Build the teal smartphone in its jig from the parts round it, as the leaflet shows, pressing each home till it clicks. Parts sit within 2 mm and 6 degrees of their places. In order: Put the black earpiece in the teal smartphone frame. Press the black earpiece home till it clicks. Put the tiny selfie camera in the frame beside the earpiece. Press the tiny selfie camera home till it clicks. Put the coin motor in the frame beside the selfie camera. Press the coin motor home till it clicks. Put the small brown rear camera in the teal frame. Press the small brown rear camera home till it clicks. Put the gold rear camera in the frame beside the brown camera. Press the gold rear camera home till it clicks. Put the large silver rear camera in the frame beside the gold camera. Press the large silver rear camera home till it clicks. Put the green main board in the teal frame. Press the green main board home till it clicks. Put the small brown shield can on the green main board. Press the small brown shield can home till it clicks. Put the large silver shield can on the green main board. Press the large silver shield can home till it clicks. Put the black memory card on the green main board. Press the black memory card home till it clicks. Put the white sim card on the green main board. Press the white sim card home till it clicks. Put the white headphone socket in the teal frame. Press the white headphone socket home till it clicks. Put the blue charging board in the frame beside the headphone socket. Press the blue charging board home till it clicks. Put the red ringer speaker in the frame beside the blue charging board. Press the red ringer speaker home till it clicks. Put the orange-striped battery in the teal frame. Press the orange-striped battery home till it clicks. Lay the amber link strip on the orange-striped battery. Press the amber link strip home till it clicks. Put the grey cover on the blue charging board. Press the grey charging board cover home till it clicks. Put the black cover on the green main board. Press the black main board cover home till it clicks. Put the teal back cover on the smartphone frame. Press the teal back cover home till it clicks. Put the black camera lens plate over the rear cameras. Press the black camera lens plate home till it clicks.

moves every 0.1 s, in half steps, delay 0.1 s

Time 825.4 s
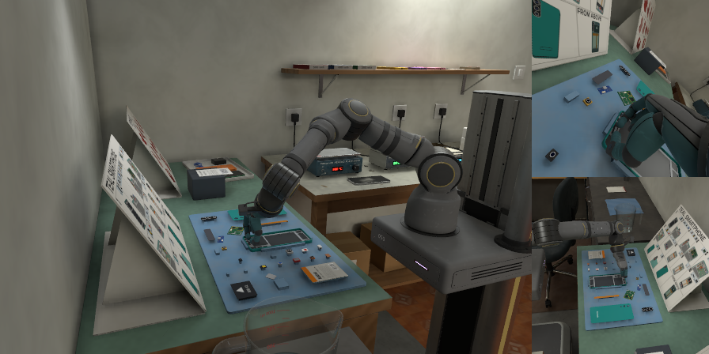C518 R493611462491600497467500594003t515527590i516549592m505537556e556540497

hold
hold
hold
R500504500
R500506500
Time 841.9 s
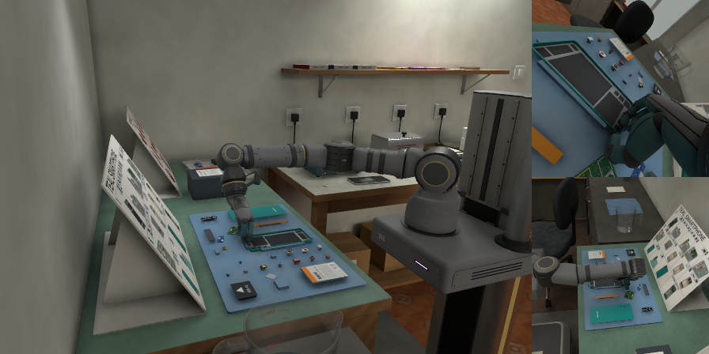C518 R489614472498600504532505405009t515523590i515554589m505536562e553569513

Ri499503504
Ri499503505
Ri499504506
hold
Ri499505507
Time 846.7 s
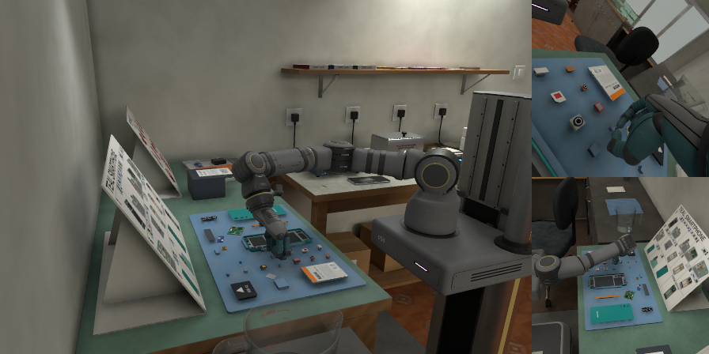C518 R507610442501600497548497413000t515530591i516548592m506536556e553569512

R438494602503524500500e511500523
R435502605503524500500e506504514
R435514605504524501500
R444522591504522501500
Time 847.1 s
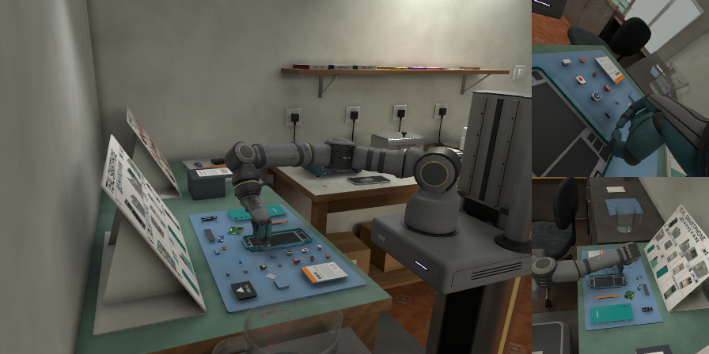C518 R498608457501600498537498407000t515530591i516548592m506537555e555569516

R456524569504518501500
R473518544
R486512523
R494504508
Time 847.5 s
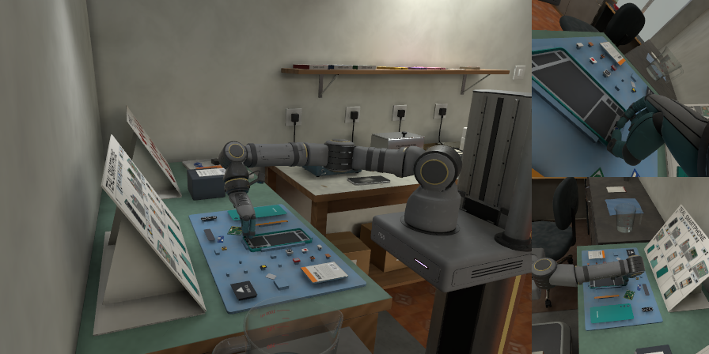C518 R490612470500600500527500404000t515530591i516548592m506537555e555569516

hold
hold
R500500500
R501502501
R500504503
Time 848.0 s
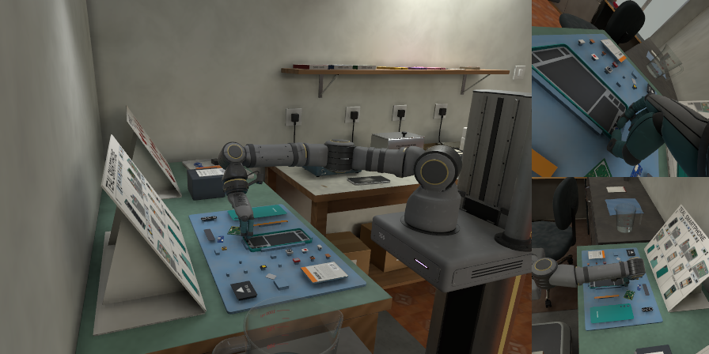C518 R489613471500600500527500404000t515530591i516548592m506537555e555569516

hold
R500502500
hold
hold
R500500500
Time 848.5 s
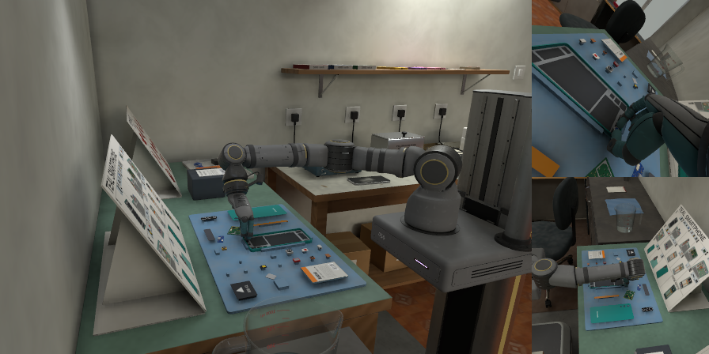C518 R489613471500600500527500404000t515530591i516548592m506537555e555569516

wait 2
Rt500502499i500498499
Rt500499500i500499500
Ri500501500
Rt500498500i500502500
Rt500497500i500503500
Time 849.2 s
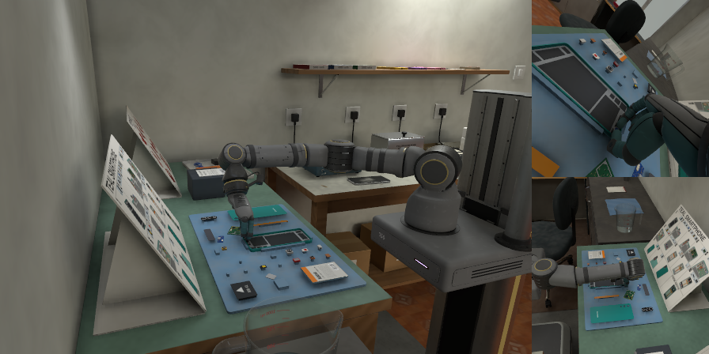C518 R489613471500600500527500404000t515530591i516548592m506537555e555569516

Rt500497500i500503500
Rt500497500
Rt500497500
R500496500
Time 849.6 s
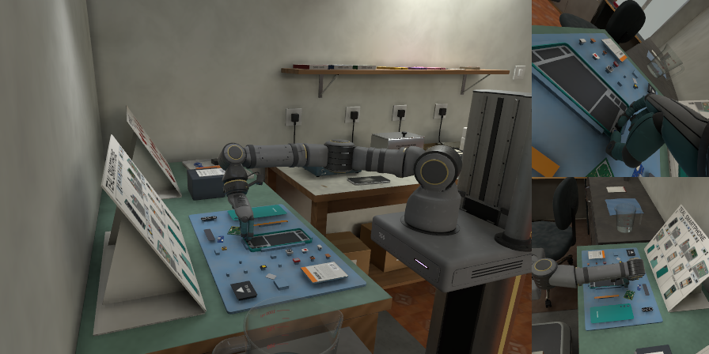C518 R489613471500600500527500404005t515527590i516551592m506537555e555569516

R500488500t500498501
R496484504501498501500t500500501i500501500m500500501
R487486513504494501500t500501500i499501500m500499504
R484490518507492501500m500500505
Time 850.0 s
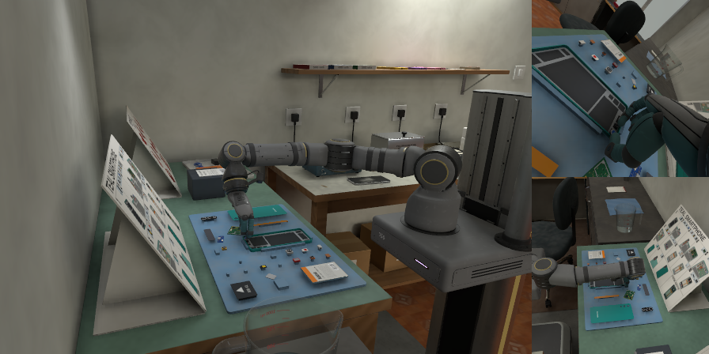C518 R489612471500600501527501404007t515525591i516552592m506537555e555569516

R483492520507490501500m500500505
R489494514507492501500t500501500m500500504
hold
hold
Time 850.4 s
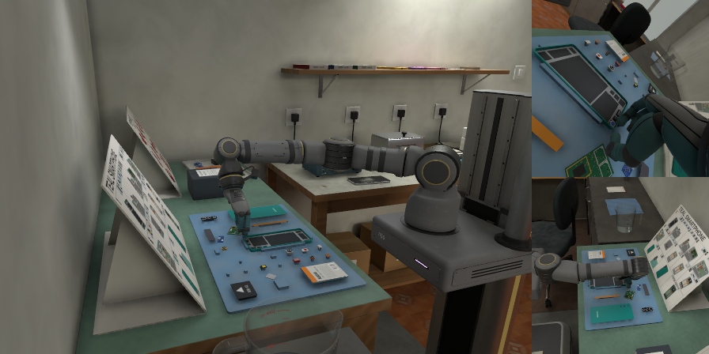C518 R487611474499600504532504405005t515526591i515552592m506537561e553567511

R499500501m500500501
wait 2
R504504501
R508510503
R508514503
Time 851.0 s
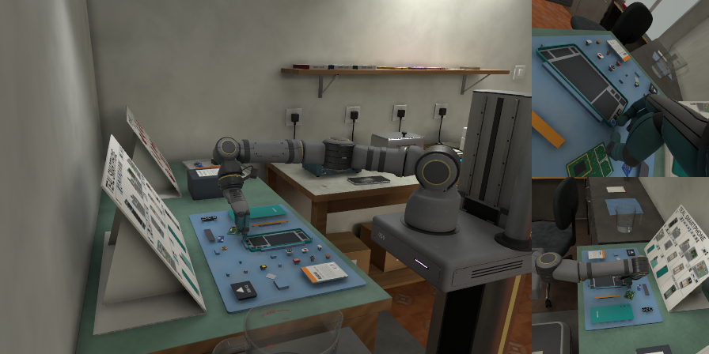C518 R487611474499600505532505405005t515526591i515552592m506537562e552567511

R506516503
R503518500
R500520500
R500520500
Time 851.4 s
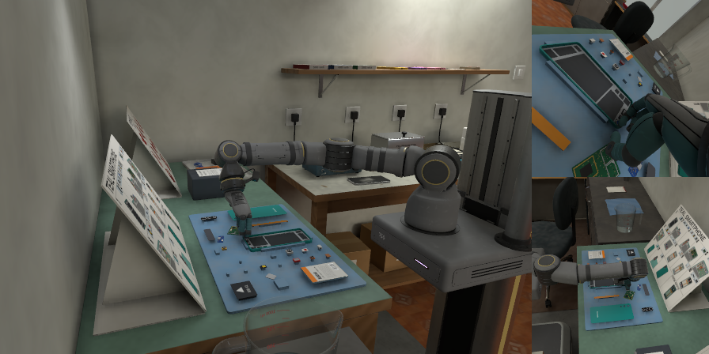C518 R488613475499600505532505405005t515526591i515552592m506537562e553568513

R500522500
R500524503
R500526503
R499526504i499503504
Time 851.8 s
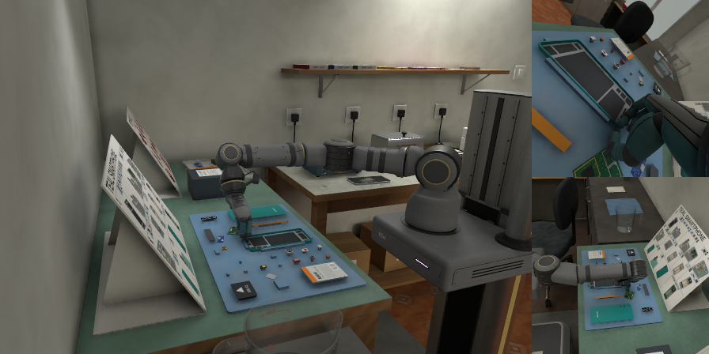C518 R488614474498600504532504405004t515526591i515550589m506537562e553569513

R499526504503500500500
hold
Ri499505506
hold
R497524506i498506507
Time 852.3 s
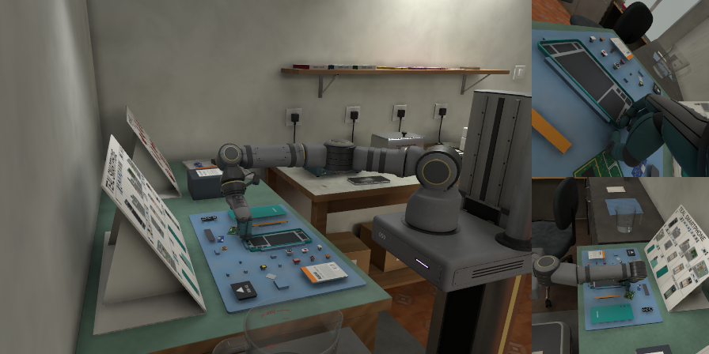C518 R488615474498600503532503405003t515527591i516550588m506537562e553569513

Ri498507508
hold
Ri498507507
hold
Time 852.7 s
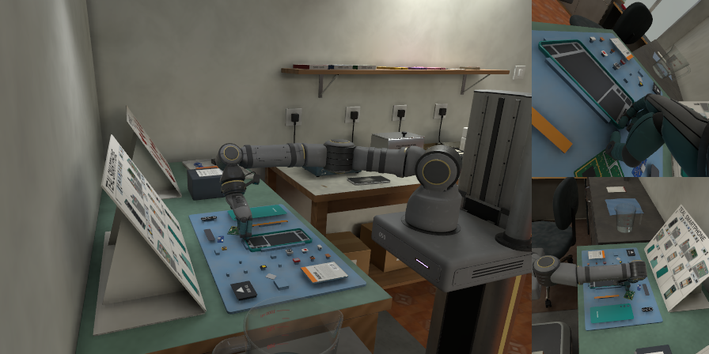C518 R488614474499600503532503405004t515527591i515550590m506537562e553569513

R497518503i498508507
R497506503
R497498503i498509507
R497492503
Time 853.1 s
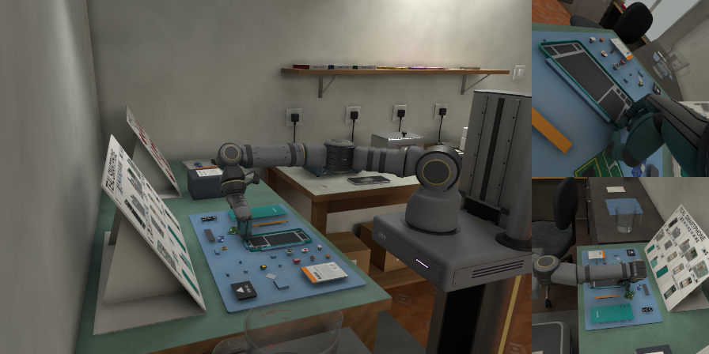C518 R488614474499600503532503405004t515527591i515551592m506537562e553569513

R494488500
R490482496i499507503
R489482494i499506501
R490486496i499503499
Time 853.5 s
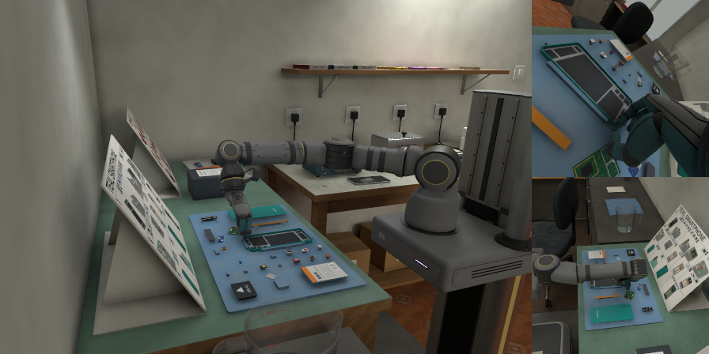C518 R488612475499600505532505405007t515527591i514556596m506537562e553567512

Ri499500498
Ri501495496
Ri501494497
Ri501495497
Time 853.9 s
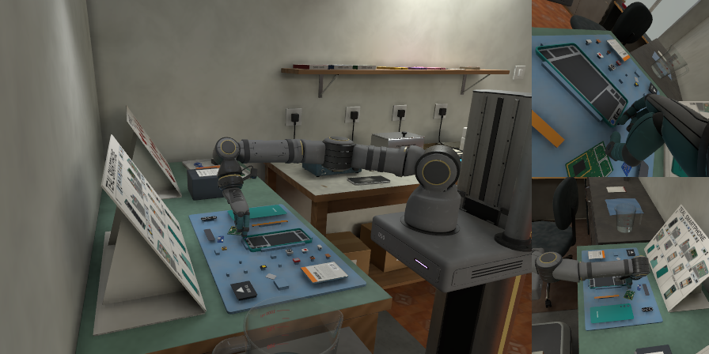C518 R486611474498600505532505405007t515526591i514557595m506537562e552566510

R503496497
R523482483
R548466466497502500500e524496555
R582468443496502499500e537498576
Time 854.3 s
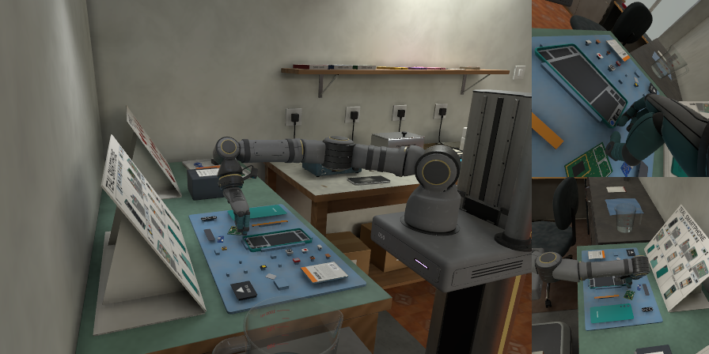C518 R487610474498600505532505405005t515527591i515552592m506537562e553566511

R609478425493504499500e544506583
R626490411492504497500e548508576
R633496406490504496500e545508565
R636504404490504496500e537510551
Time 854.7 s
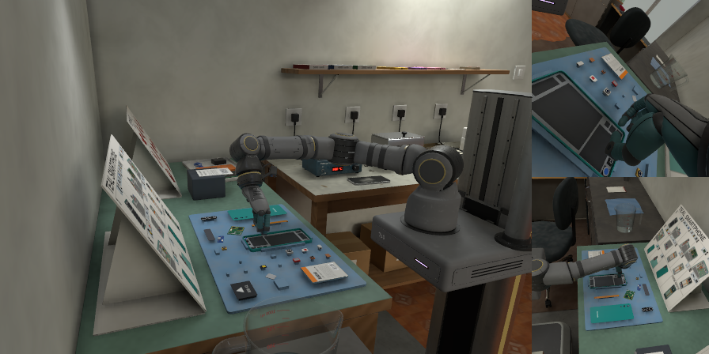C518 R501606463498600503530503405005t515527591i515552592m506537562e559566524

R631510408492504494500e531508537
R609516425e521510527
R578520448494502497500
R542512469
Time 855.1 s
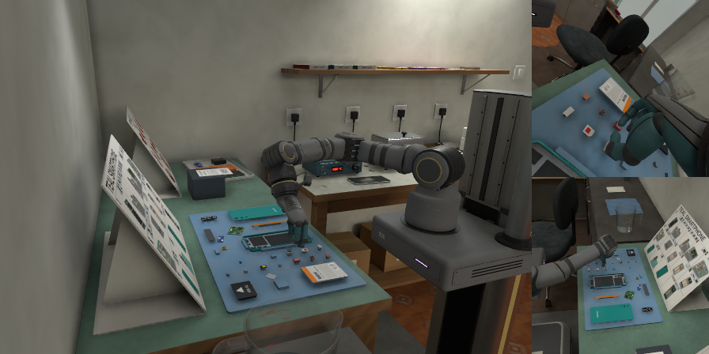C518 R522607449500600499528499404005t515527591i515552592m506537562e564567531

hold
R506502494
hold
hold
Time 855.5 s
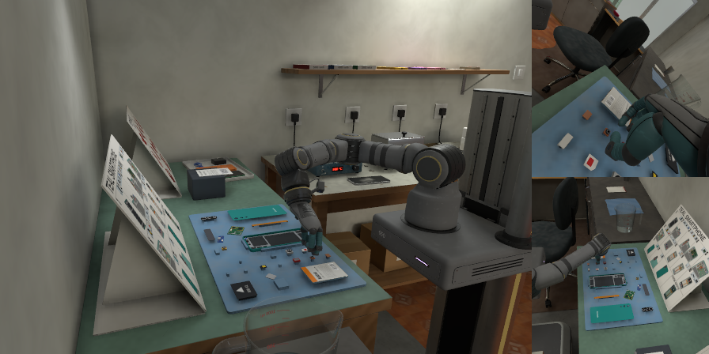C518 R527609445501600497528497404005t515527591i515552592m506537562e565568532

R504508501500502500500e504512504
R507516504500506500500
R507520504
R503518503
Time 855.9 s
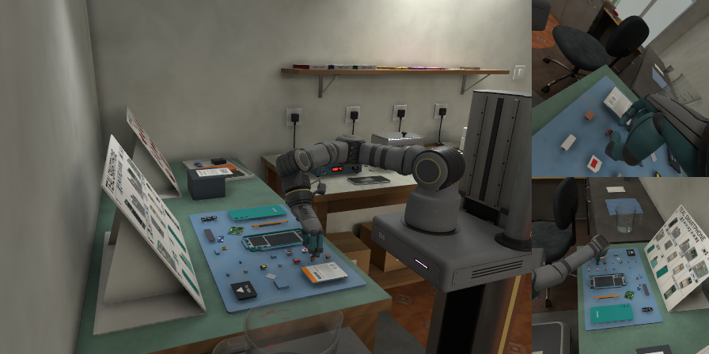C518 R528610445501600497526497404005t515527591i515552592m506537562e566569532

R500516500
R500512500
R500508500
hold
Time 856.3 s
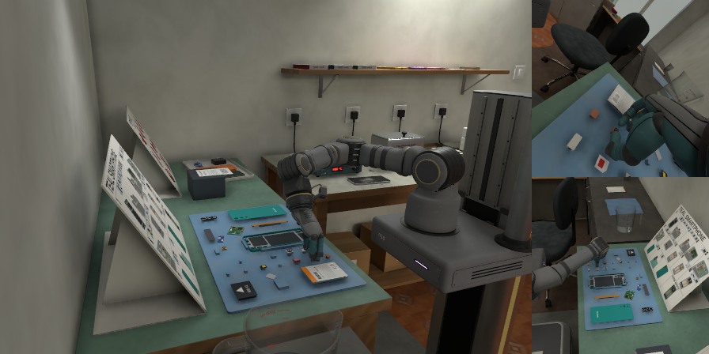C518 R528613445501600497525497403005t515527591i515552592m506537562e566570533

hold
hold
Ri500497500
Rt500502500i501495500
hold
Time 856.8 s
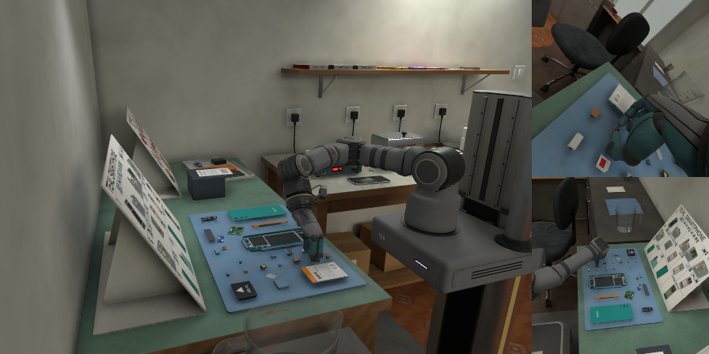C518 R529613445501600497525497403004t515527591i515551592m506537562e566570533

Rt500504500i501495500
Ri500495500
Rt499504500i500495500
Rt500501498i500498498
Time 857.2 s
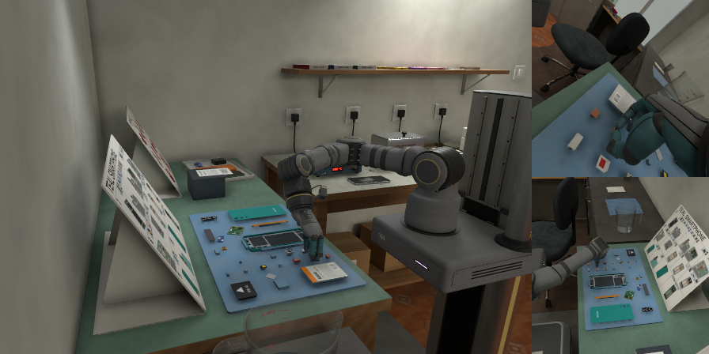C518 R529613445501600497525497403000t515529591i515547593m506537562e566570533

Rt500503497i501496497m500500498
Rm500500497
R500496500t500505498i501495498
R500492500m500500497
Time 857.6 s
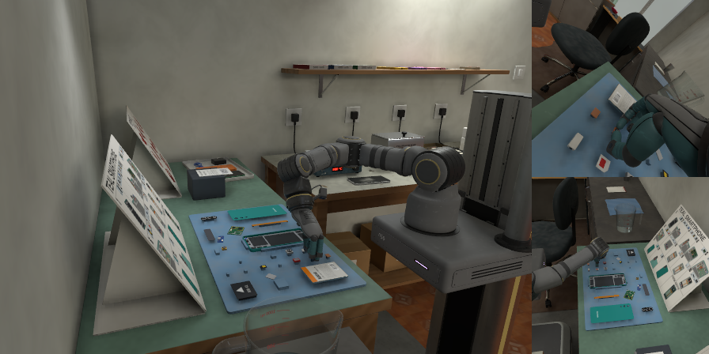C518 R529613445501600497525497403001t515528591i516546592m506537560e566570533

R500488500
R497484500500502500500
R490482504501514499500i501495497m500500497
R482482510501530499500
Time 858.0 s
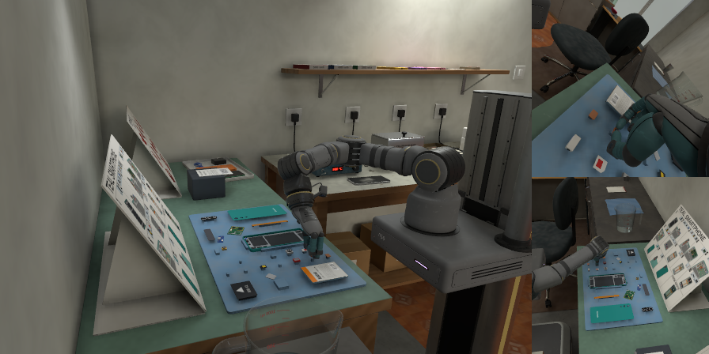C518 R528611445500600497525497403000t514528591i516546592m506537558e566570533

R469484520501550499500e524476521
R460486526500568500500e533468527
R452490528500578500500t501505498m500501499e537460528
R451494530500582500500e537450525
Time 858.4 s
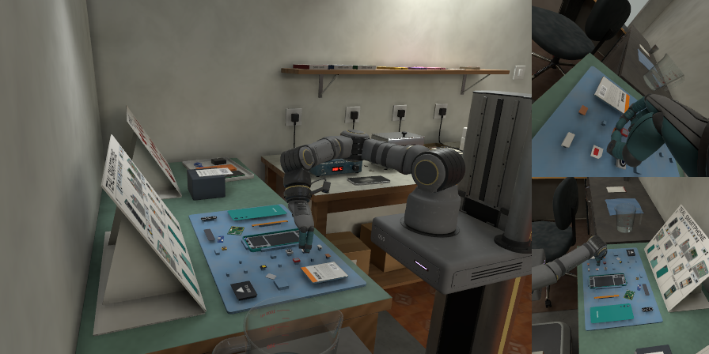C518 R524609448501600498497498400000t514528591i516546592m506537555e569566536

R449498531500584500500e533440516
R449498531501584501500e527430504
R451500530501584501500
R449500528500584500500
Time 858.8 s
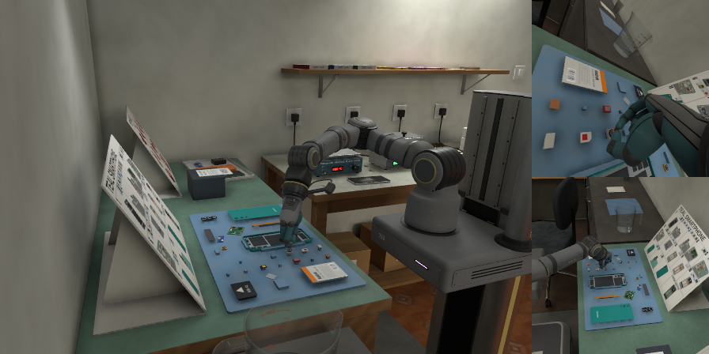C518 R515608453500600499453499412001t515528591i516546592m506538554e575557538

R449504528500584500500
R449508528500582500500e499428462
R452512528500578500500e490448462
R456514527500572500500
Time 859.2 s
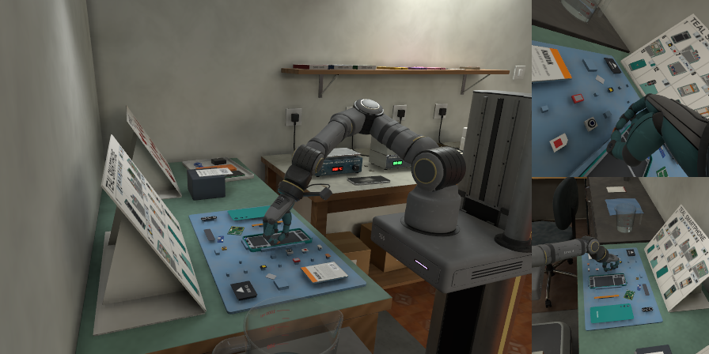C518 R507609458500600500419500442001t515528591i516546592m506538554e576544534

R465514521500558500500
R475514514500542500500
R483508509500524500500
R492504503500512500500
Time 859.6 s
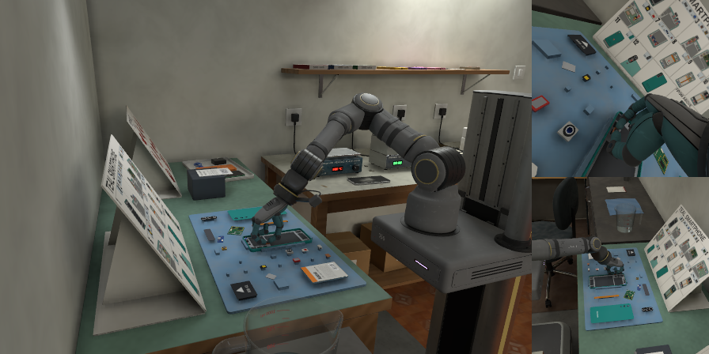C518 R502612461500600500405500470001t515528591i516546592m506538554e574539529

hold
hold
hold
R500504500
R501506501
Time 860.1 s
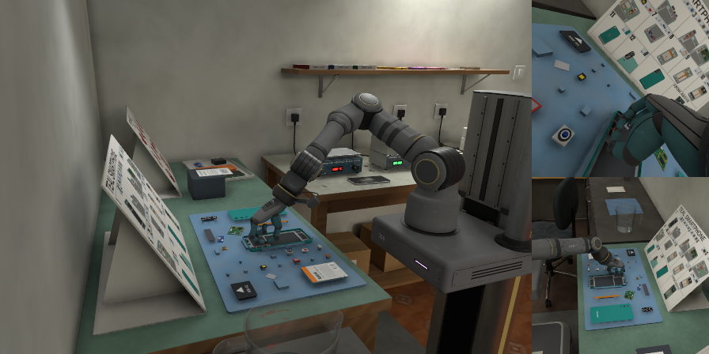C518 R501612461500600500404500473001t515528591i516546592m506538554e573539528

R501510501
R501510501
R500508500
hold
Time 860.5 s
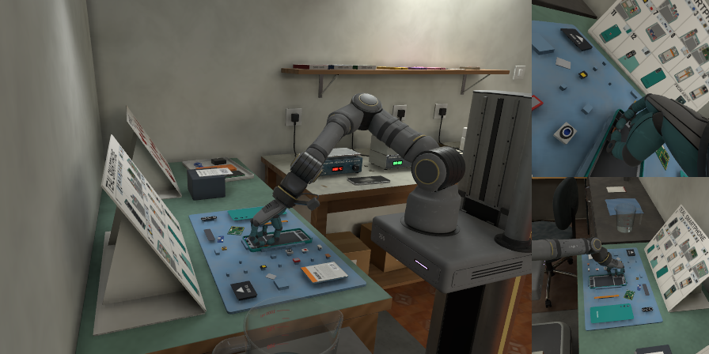C518 R502613462500600500404500473001t515528591i516546592m506538554e573539528

hold
hold
Rt500503499i500497499
Rt500501500i500499500
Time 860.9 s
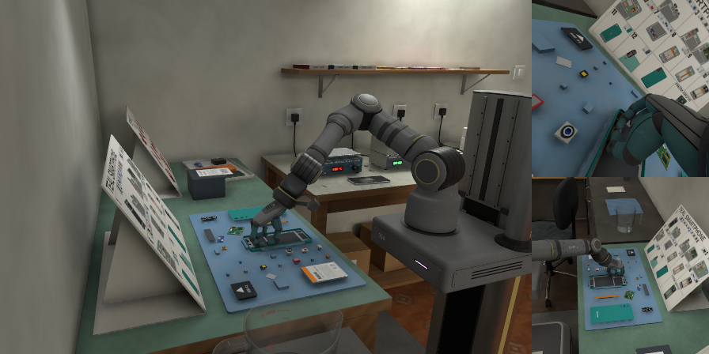C518 R502614462500600500404500473001t515528591i516546592m506538554e573539528

Rt500499500i500501500
Rt500498500i500502500
Rt500497500i500503500
Rt500496500i500504500
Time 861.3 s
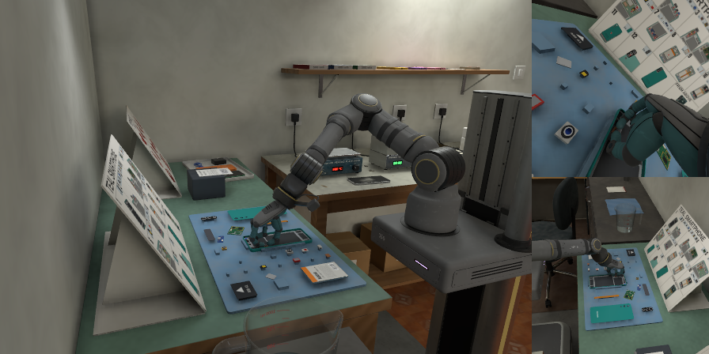C518 R502614462500600500404500473002t515528591i516547592m506538554e572539528

Rt500499500i499505500m500499503
Rm500500505
Ri499502499
Rt500501499m499500505
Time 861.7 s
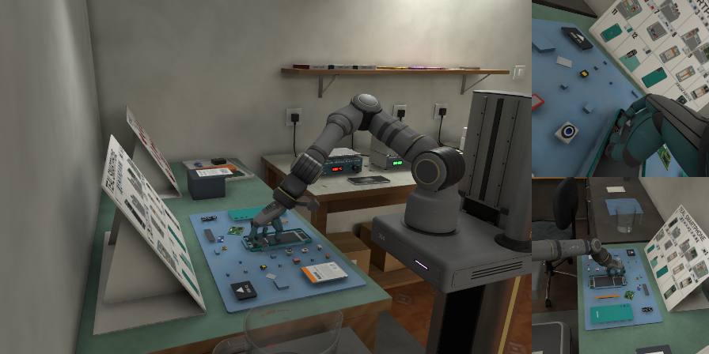C518 R502614462500600500404500473006t514525591i515552592m506537557e572539528

R500492500
R500480500m500500502
R496474501499498504500m500500501
R487478501497494511500
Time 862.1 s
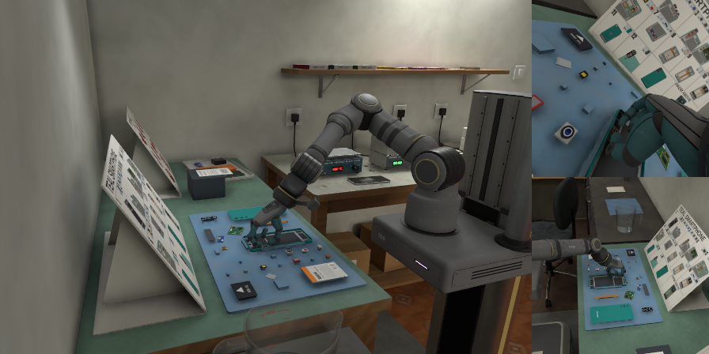C518 R502613462500600500404500473006t514526590i515552591m505537561e573539528

R480486503497492517500
R479492501496490518500
hold
R492498500497496508500
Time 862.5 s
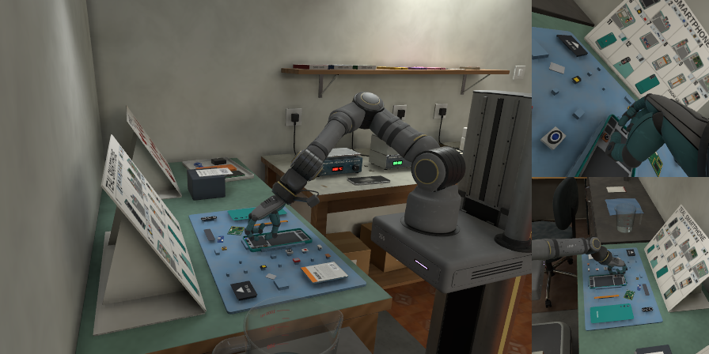C518 R499610462493600498405493470006t514526590i515552591m505537562e574538529

hold
hold
hold
hold
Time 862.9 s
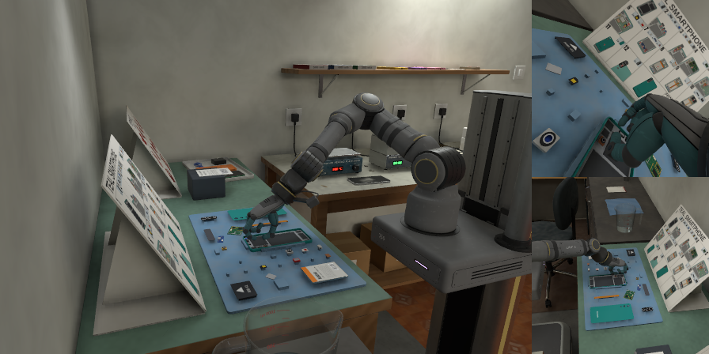C518 R498610462489599497406489468006t514526590i515552591m505537562e575539530

R503506494
R504510490499500499500
R503514489
R501516493
R500518497
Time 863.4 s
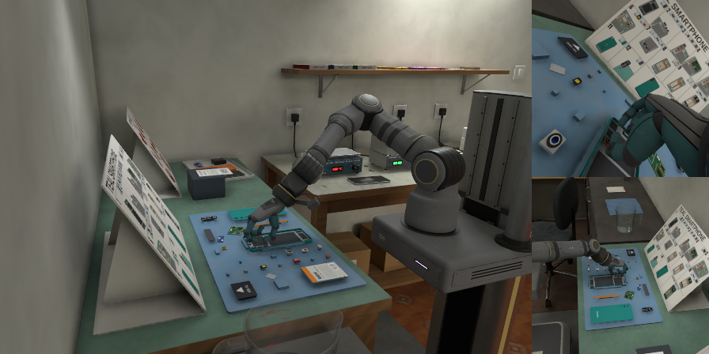C518 R498611460490599496406489468006t514526590i515552591m505537562e574540530

R500520500
R500520500
R500522500
R499524499t500500502
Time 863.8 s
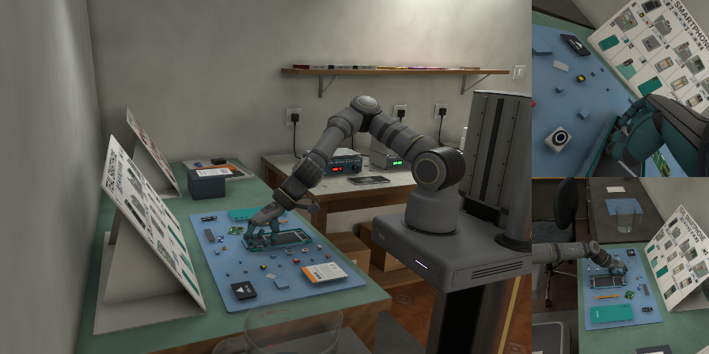C518 R499614460489599496406489468004t514528589i515552591m505537562e573541530

R497524500t501499503
R497524500500500500500t501498504
R494522500t502497505
Rt502496506
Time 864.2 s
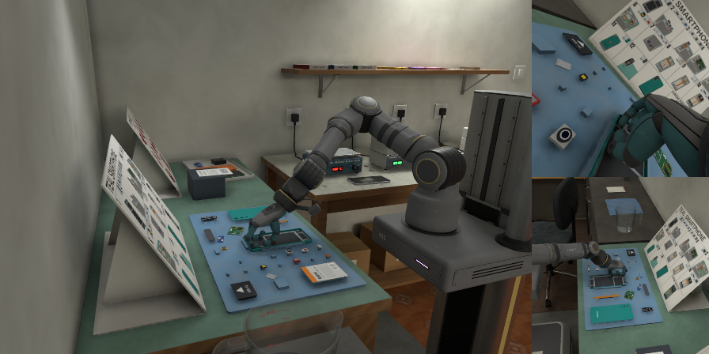C518 R499614460489599496406489468003t514529586i515552591m505537562e572541530

Rt502496507
Rt502495508
hold
Rt503494508
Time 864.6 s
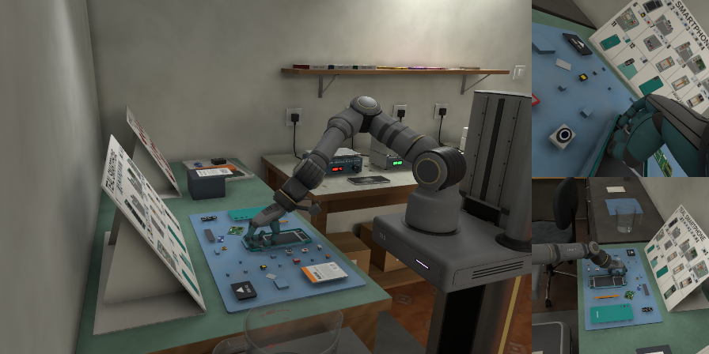C518 R499614460489599496406489468003t514529587i515552591m505537562e572541530

Rt503494508
R497510500t503491509i500501500e499512507
R500488500t503490509
R497476500500510500500t503489509i500501500
R490476499500528500500
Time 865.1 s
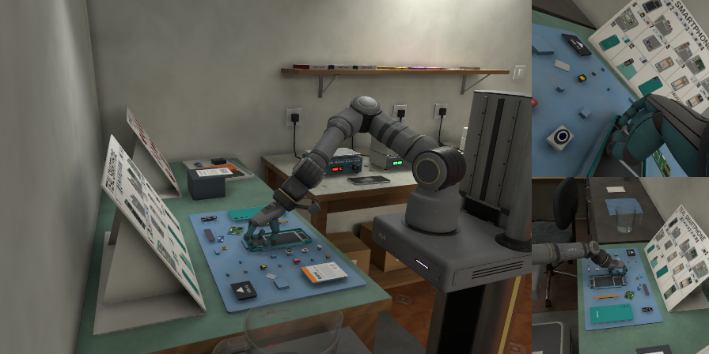C518 R499613460490599496406489468004t514528590i515553591m505537562e573541530

R480478497500554497500t502491503
R466482497500580497500t500499499
R459486496501598496500t498505495
R455488497501608496500t498507495e432506404
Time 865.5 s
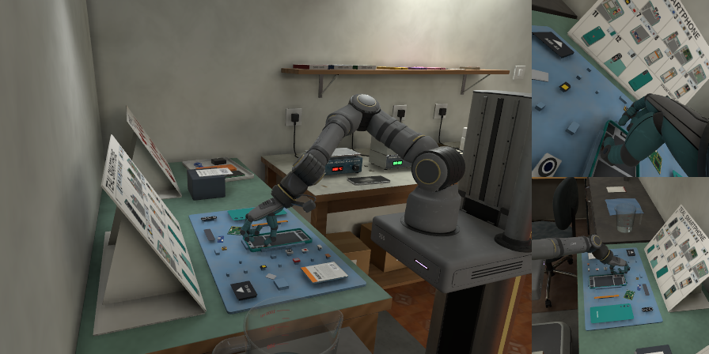C518 R496610460491600498401491490014t517518596i515554591m505537562e570539526

R453492496500612497500t498505496e429520395
R455496497499612496500e432534390
R455502497499612496500e438544384
R455504497499612496500e445556377
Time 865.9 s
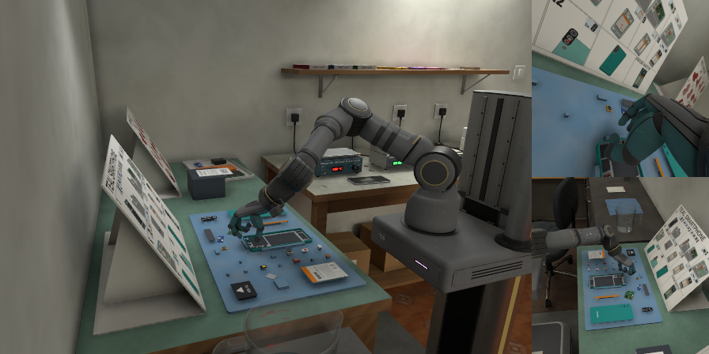C518 R489609460494600503413493548008t515524591i515554591m505537562e559541510

R456506499499610496500e452568373
R459506499499602499500
R467508499499586499500
R477508500499566499500
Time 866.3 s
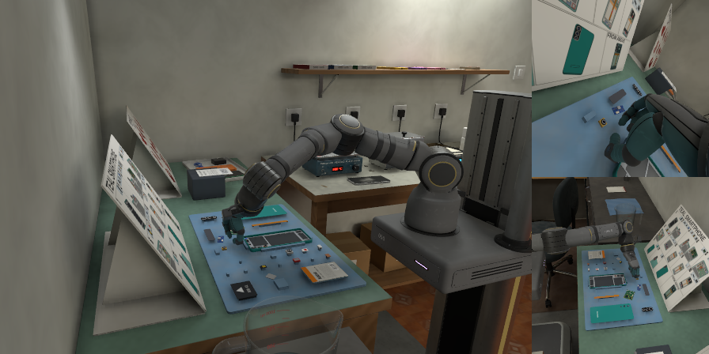C518 R481609460498600503456496590008t515525591i515554592m505537562e551551491

R486506500500544500500
hold
hold
hold
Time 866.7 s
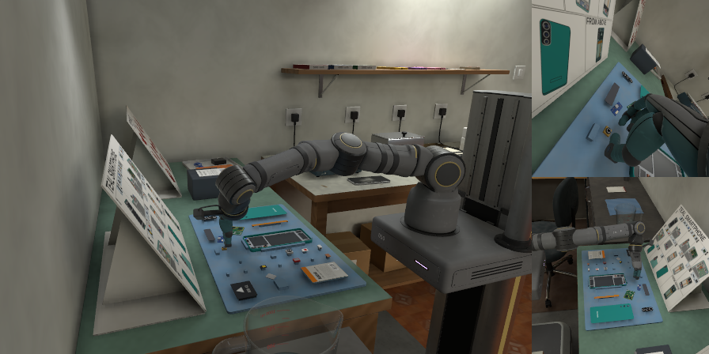C518 R478610459500600503485497599008t515525591i515554592m505537562e550559477

hold
hold
R497508500500498500500
R494516500500496500500
R494520500
